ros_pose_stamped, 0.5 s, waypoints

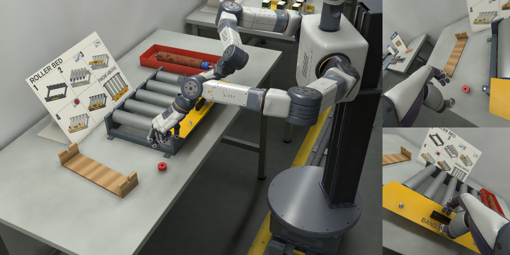R 544 105 115, 15 11 -98, 84 -53 7, 29, tips 15 25 124, 24 68 125, 6 69 125, -10 41 59, -22 41 53. L 681 365 139, -1 0 -100, -98 -20 1, 42, tips 15 -18 124, 24 -75 126, 6 -75 125, -10 -40 66, -21 -39 60. Base. Camera 626 1477 1032, -2 -80 -60, -100 7 -5
right_pose: {position: {x: 0.5441, y: 0.1051, z: 0.1152}, orientation: {x: -0.871, y: -0.482, z: -0.093, w: 0.013}}
right_gripper: {position: 0.0289}
right_thumb: {thumb_x: 0.0146, thumb_y: 0.0246, thumb_z: 0.1241}
right_index: {index_x: 0.0243, index_y: 0.0684, index_z: 0.1251}
right_middle: {middle_x: 0.0064, middle_y: 0.0685, middle_z: 0.1251}
right_ring: {ring_x: -0.0099, ring_y: 0.0411, ring_z: 0.0587}
right_little: {little_x: -0.0220, little_y: 0.0411, little_z: 0.0533}
left_pose: {position: {x: 0.6808, y: 0.3649, z: 0.1386}, orientation: {x: 0.774, y: -0.633, z: -0.002, w: 0.001}}
left_gripper: {position: 0.0419}
left_thumb: {thumb_x: 0.0151, thumb_y: -0.0184, thumb_z: 0.1243}
left_index: {index_x: 0.0238, index_y: -0.0754, index_z: 0.1257}
left_middle: {middle_x: 0.0061, middle_y: -0.0752, middle_z: 0.1255}
left_ring: {ring_x: -0.0096, ring_y: -0.0398, ring_z: 0.0659}
left_little: {little_x: -0.0210, little_y: -0.0391, little_z: 0.0599}
base: {forward: 0.0000, left: 0.0000, turn_left: 0.000}

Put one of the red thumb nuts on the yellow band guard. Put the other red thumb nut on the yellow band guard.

right_pose: {position: {x: 0.5004, y: 0.0278, z: 0.1418}, orientation: {x: -0.892, y: -0.447, z: -0.066, w: 0.007}}
right_gripper: {position: 0.0416}
right_thumb: {thumb_x: 0.0146, thumb_y: 0.0186, thumb_z: 0.1241}
right_index: {index_x: 0.0233, index_y: 0.0754, index_z: 0.1251}
right_middle: {middle_x: 0.0064, middle_y: 0.0755, middle_z: 0.1251}
right_ring: {ring_x: -0.0099, ring_y: 0.0403, ring_z: 0.0641}
right_little: {little_x: -0.0213, little_y: 0.0395, little_z: 0.0587}
left_pose: {position: {x: 0.7057, y: 0.3453, z: 0.0572}, orientation: {x: 0.783, y: -0.622, z: 0.000, w: 0.000}}
left_gripper: {position: 0.0421}
left_thumb: {thumb_x: 0.0152, thumb_y: -0.0182, thumb_z: 0.1243}
left_index: {index_x: 0.0238, index_y: -0.0755, index_z: 0.1257}
left_middle: {middle_x: 0.0061, middle_y: -0.0753, middle_z: 0.1255}
left_ring: {ring_x: -0.0096, ring_y: -0.0399, ring_z: 0.0654}
left_little: {little_x: -0.0206, little_y: -0.0390, little_z: 0.0601}
